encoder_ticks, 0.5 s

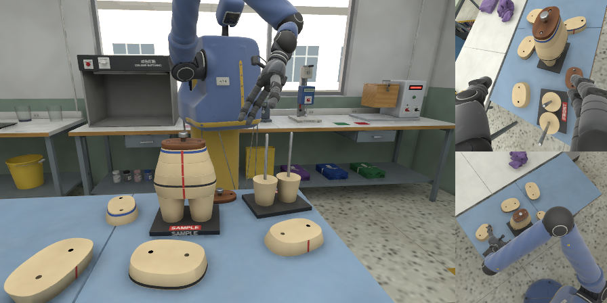R joints 138 5 -134 115 -75 12 6, 742 -148 335, 34 -52 -78, -92 -3 -39, 152, tips 0 -89 177, 15 87 178, -15 87 178. Torso joints 680. Base. Camera 1450 -513 445, -90 34 -29, 35 94 0
3616,2110,519,3355,1197,2181,2111,152,0,-89,177,15,87,178,-15,87,178,680,0,0,2048

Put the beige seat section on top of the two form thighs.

3675,2230,478,3387,1192,2117,2244,152,0,-89,177,15,87,178,-15,87,178,680,0,0,2048
